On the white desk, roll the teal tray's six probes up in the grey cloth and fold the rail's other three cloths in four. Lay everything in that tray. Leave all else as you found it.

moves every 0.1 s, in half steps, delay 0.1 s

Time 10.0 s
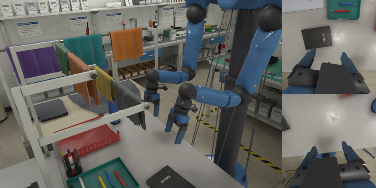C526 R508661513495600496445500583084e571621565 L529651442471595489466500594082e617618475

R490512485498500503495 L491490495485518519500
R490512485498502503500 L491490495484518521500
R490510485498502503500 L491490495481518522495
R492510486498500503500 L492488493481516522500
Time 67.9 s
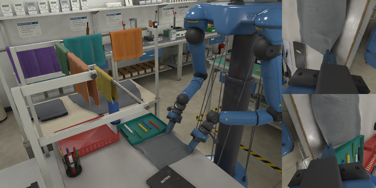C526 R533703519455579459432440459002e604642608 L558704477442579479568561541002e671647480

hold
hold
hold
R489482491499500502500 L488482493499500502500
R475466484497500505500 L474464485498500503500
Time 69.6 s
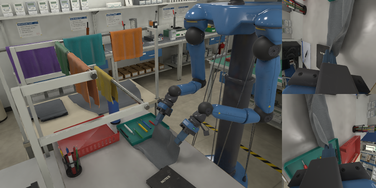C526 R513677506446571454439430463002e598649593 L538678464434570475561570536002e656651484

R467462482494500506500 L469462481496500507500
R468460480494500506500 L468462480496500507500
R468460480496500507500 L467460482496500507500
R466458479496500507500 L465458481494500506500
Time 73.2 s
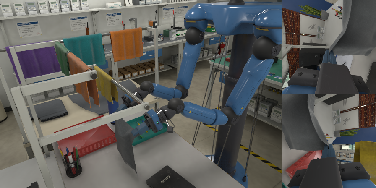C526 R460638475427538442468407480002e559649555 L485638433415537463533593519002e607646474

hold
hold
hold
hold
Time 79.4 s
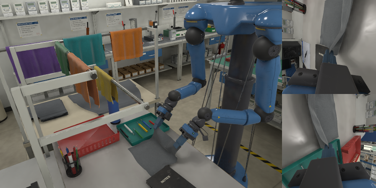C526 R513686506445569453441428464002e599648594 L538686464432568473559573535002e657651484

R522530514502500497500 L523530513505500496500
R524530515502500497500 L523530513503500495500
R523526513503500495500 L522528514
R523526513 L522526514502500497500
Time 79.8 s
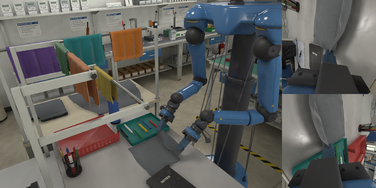C526 R518693510447571454439430463002e601647598 L543693467435571475562570537002e661650484

R522526514502500497500 L521526512503500495500
R520524513503500495500 L521524512503500495500
R519522511503500495500 L519522511502500497500
R519522511504500497500 L519522511502500497500
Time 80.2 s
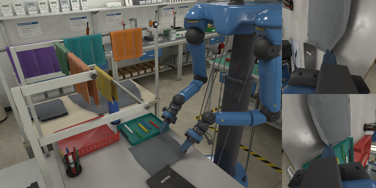C526 R523698512449574456436433462002e602646601 L548699470437574476564567538002e664650483

R517520510504500497500 L519520511503500495500
R515516510502500497500 L516518509
R510510508 L509510505
R503504502501500498500 L503504502501500498500
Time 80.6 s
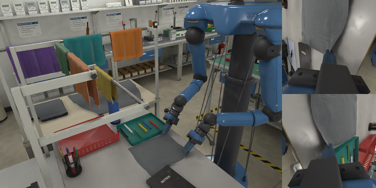C526 R527703515451576457435435461002e603645603 L551703472439576477565565539002e667649482

hold
hold
L500498500
hold
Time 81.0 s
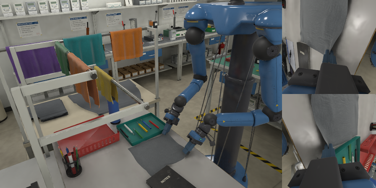C526 R527703515451576457434436460002e603645603 L552704472439576477566564539002e667649482

R500498500500500500510 L500500500500500500510
R500498500500500500506 L500498500500500500506
R502498501500500500509 L500496500500500500509
R502496501
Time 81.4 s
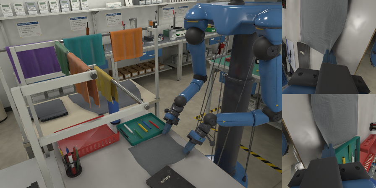C526 R527703515451576457434436460002e603645603 L552703472439576477566564539002e667649482

R502496501500500500514 L502498501500500500513
L503496502
R503498502
R507496504501500498500 L504498505501500498500
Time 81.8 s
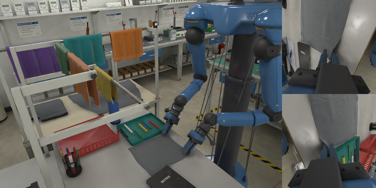C526 R527702515451576457434436460016e603644604 L552703473439576477566564539016e667649482

R510498506502500497500 L510498508502500497500
R514498508502500497500 L516498509502500497500
R519498511502500497500 L519498511502500497500
R521498512502500497500 L521498512502500497500
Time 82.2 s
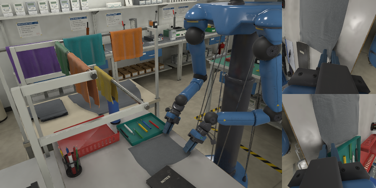C526 R530702516453578458433438460016e603644605 L554702474441577478567563540016e668648481

R521498512502500497500 L521498512502500497500
R517498510503500495500 L519498511504500497500
R514496508503500495500 L514498508503500495500
R510494506506500494500 L510494503502500492500
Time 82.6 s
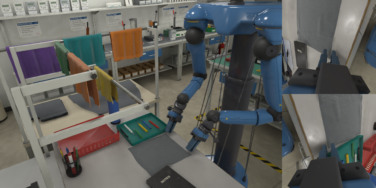C526 R534701519455580460431441459016e603642609 L559702476443579479568560541016e672647480

R510490503507500492503 L508488502504500489503
R507482499508502490500 L508482502504498489500
R506476501509502491504 L506476501504498489504
R505470498509502491500 L506470501504498489500
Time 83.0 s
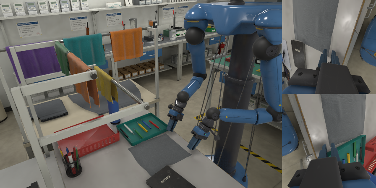C526 R536699520460584464428447456016e602643608 L561700477449584481572554543016e671648480

R505470498508502490500 L504470500504498489500
R504482500 L503482499
hold
R500500500 L502500501501500498500
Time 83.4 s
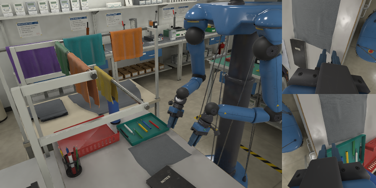C526 R537694519464588468424453455020e601644606 L562694477455588483576548545020e668649481

hold
hold
hold
R482496513507500492503 L500496488502500497503
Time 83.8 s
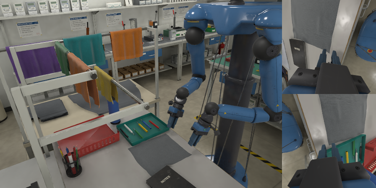C526 R537694519464588468424453455020e601644606 L562694477456588483576547545020e668649481

R465492526512500486505 L501494478502500492505
R458492530513500484500 L501494473503500490500
R461496529513500484508 L501494473503500490508
R463498530514500483500 L502494476503498490500
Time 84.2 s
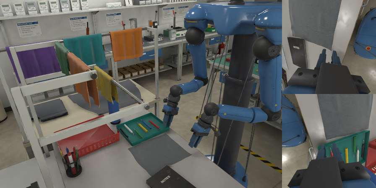C526 R530692525473593476420464451028e603647597 L562693473461591485578542546028e665649484

R466498529516500484500 L502494476503498490500
R471498527515500485500 L502494476503498490500
R475500525513500484500 L503494474501498489505
R476502523512500486500 L503494474501500489500
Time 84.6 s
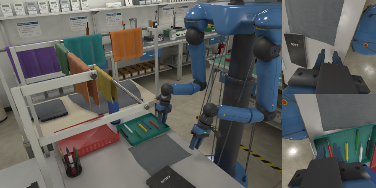C526 R523692531485598486417479448028e597650585 L563692467468594487581535548033e660650486

R476504523510500490503 L503494474504500489500
R478506522508498493500 L500494475504498489500
R479508521508498493500 L502494476501498489505
R480510519509500491500 L502494476501500489500
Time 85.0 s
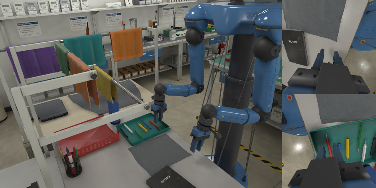C526 R518693536492599493416490446028e591652579 L563690462476596489583527549038e654652487

R483512518509500491500 L503494474503498490500
R486516517508498493500 L501494473503498490500
R490516515507498492500 L502494476503500490500
R493508508505500496500 L502494488501500494500
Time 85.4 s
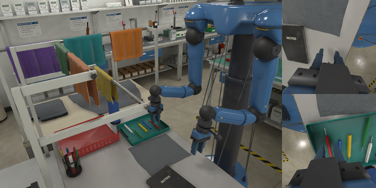C526 R515697540499600499416499445031e586653576 L563689456483598491584519550038e648652486

L502498497499500497503
R502500501
hold
hold
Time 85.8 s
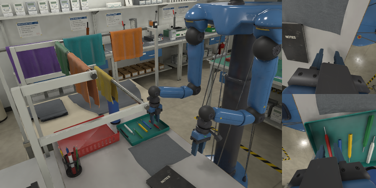C526 R514697540500600501416500445031e585653575 L564689455485598491585518550038e645653485

hold
hold
hold
R500506500
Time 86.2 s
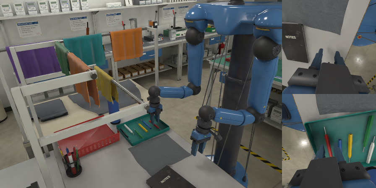C526 R514697540500600501416500445031e585653575 L564689455485598491585518550041e645653485

R500514500
R502518501
R502518501
R500516500
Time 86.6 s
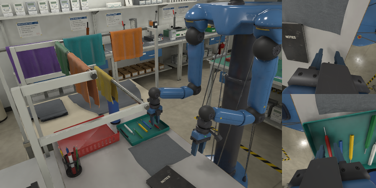C526 R514700541500600501416500445031e585653575 L564689455485598491585518550041e645653485

R500516500
R502516501
R502516501498500499500
hold
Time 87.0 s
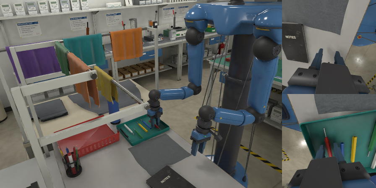C526 R514704541500600500416500445031e586653576 L564689455485598491585518550041e645653485

R500502500
hold
hold
R500500500500500500496
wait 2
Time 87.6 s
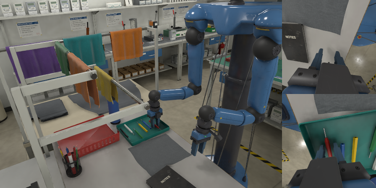C526 R514705541500600500416500445030e586653576 L564689455485598491585518550041e645653485

R500498500500500500496
hold
R500500500500500500496
R500500500
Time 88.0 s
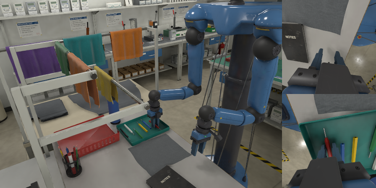C526 R514705541500600500416500445019e586653576 L564689455485598491585518550041e645653485

R500500500500500500496
hold
R500500500500500500496
hold
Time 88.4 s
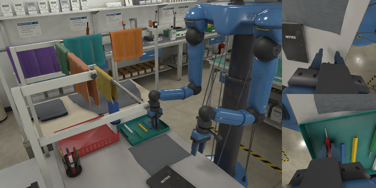C526 R514705541500600500416500445014e586653576 L564689455485598491585518550041e645653485

R500498500500500500496
hold
R500500500
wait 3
R500486500
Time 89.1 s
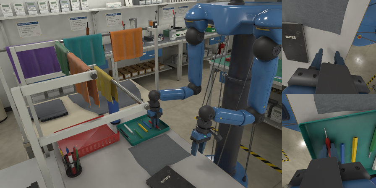C526 R514705541501600500416500445013e586653576 L564689455485598491585518550041e645653485

R500474500
R501470498
R501474498
R501478498502500501500
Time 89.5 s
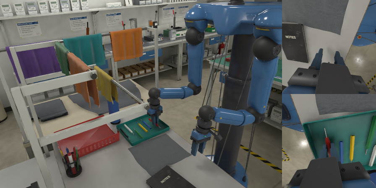C526 R514700540500600500416500445013e585653575 L564689455485598491585518550041e645653485

R502482497
R503486490
R503488481
R504490468
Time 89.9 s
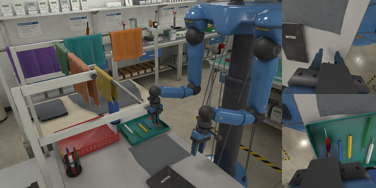C526 R515696539500600501416500445013e585653575 L564689455485598491585518550041e645653485

R506492456
R508492445498502499500
R507492438
R506494435500502500500
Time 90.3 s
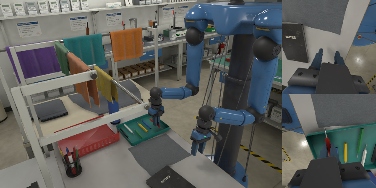C526 R516694528500600500416500446013e581653573 L564689455485598491585518550041e645653485

R507496433
R508496436
R508496440
R507500442
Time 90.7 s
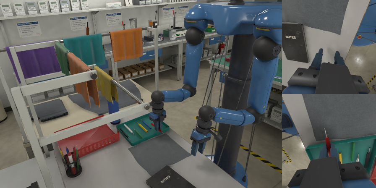C526 R518694514500600501416500446013e575653568 L564689455485598491585518550041e645653485

R505504441498502499500
R505508441
R504510438
R504512438
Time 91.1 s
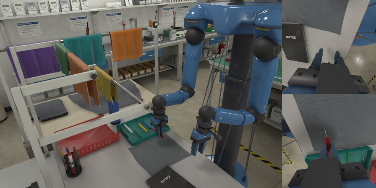C526 R519695501501600501415501447013e570652562 L564689455485598491585518550041e645653485

R505514441499502502500
R504516447
R505516455
R506514464
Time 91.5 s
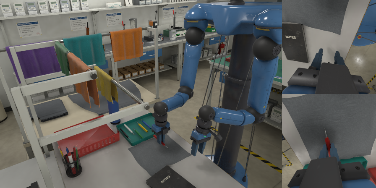C526 R520698488500600501415500448013e566650554 L564689455485598491585518550041e645653485

R506514473
R505514482
R505512491
R504512493
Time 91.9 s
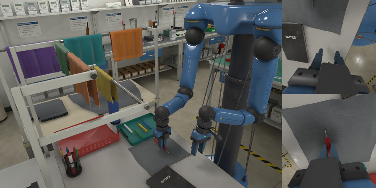C526 R521702483500600500415500448013e565649550 L564689455485598491585518550041e645653485

R503512495
R502512497
R501512498
R501508498
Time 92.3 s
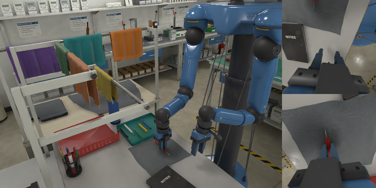C526 R522705482500600500415500448013e565649550 L564689455485598491585518550041e645653485

hold
hold
hold
R502500501500502500508
hold
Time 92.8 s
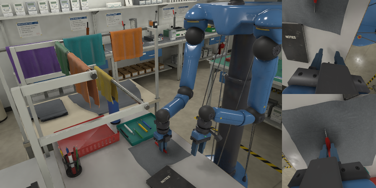C526 R522705482500600500414500448013e565648549 L564689455485598491585518550041e645653485

R500498500500500500510
R500498500500500500509
hold
hold
R500496500
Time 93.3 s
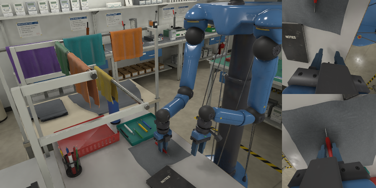C526 R522705482500600500414500449023e565649550 L564689455485598491585518550041e645653485

R500490500
R500480500
R500472500
R500476500
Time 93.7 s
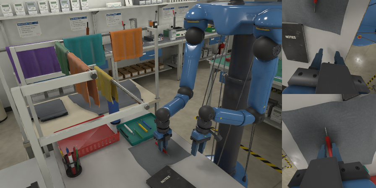C526 R522703482500600500414500449022e565649549 L564689455485598491585518550041e645653485

R500486500
hold
hold
hold
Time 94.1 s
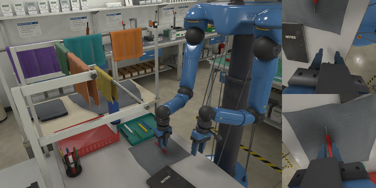C526 R522700482500600500414500449022e565648549 L564689455485598491585518550041e645653485

R494492519
R488482539500500500503
R485480549
R484482550501500498505
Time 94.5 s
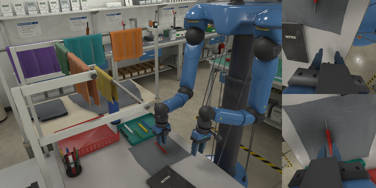C526 R520697487500600500414500449022e566649552 L564689455485598491585518550041e645653485

R482484549
R484486550500500500506
R483488552
R482492554
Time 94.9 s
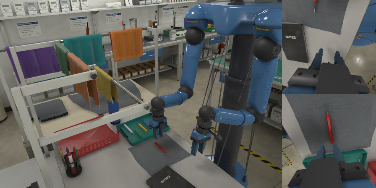C526 R516694499500600500414500449029e567651557 L564689455485598491585518550041e645653485

R479494555
R480496557
R478498561
R475502566
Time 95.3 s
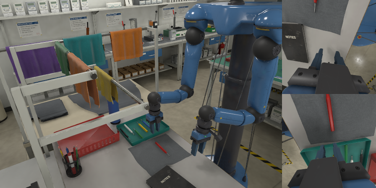C526 R512693511500600500414500449029e569652563 L564689455485598491585518550041e645653485

R470504575
R469506581
R469508581
R467510580
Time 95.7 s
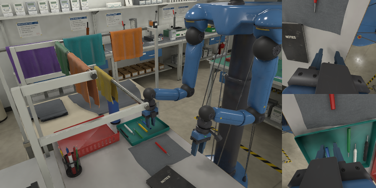C526 R505694528500600499414500449029e572652568 L564689455485598491585518550041e645653485

R471510573
R474510563502502501500
R481512547
R487512532
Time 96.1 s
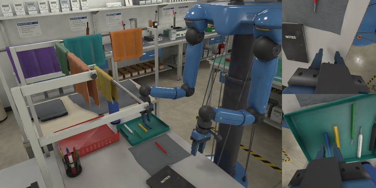C526 R499696543500600500414500449029e573652570 L564689455485598491585518550041e645653485

R492512518
R496512507
R498514503
R498514503
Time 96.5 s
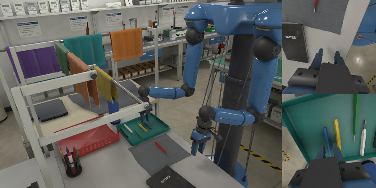C526 R498699546500600500414500449029e573652570 L564689455485598491585518550041e645653485

R499516502
R499518502
R499518502
R500518500
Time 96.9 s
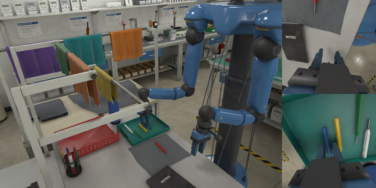C526 R497703547500600500414500449029e573653571 L564689455485598491585518550041e645653485

hold
hold
R500500500
hold
R500500500500500500496
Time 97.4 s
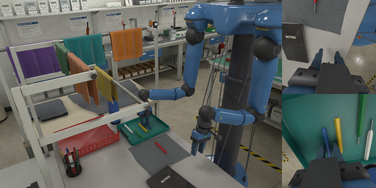C526 R497705547500600500414500449029e573653571 L564689455485598491585518550041e645653485

hold
hold
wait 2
R500498500500500500496
hold
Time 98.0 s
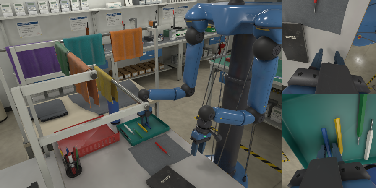C526 R497705547500600500414500450025e573653571 L564689455485598491585518550041e645653485

R500500500500500500496
hold
R500500500500500500496
hold
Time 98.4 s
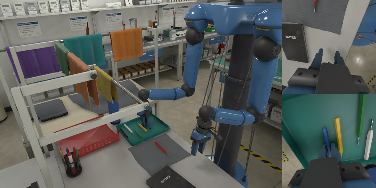C526 R497705547500600500414500450017e573653571 L564689455485598491585518550041e645653485

R500498500500500500496
hold
hold
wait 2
R502488501
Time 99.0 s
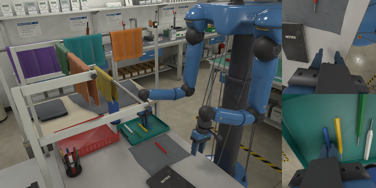C526 R497705547500600500414500450013e573653571 L564689455485598491585518550041e645653485

R502474501
R500470500
R501474498
R501478498
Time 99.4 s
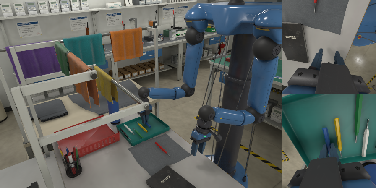C526 R497701547500600500414500450013e573653571 L564689455485598491585518550041e645653485

R502482497
R504486489
R507488479
R511490463
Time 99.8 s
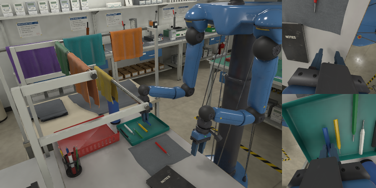C526 R498697545500600500414500450013e573652570 L564689455485598491585518550041e645653485

R515492449
R519492437
R523492430
R526494425
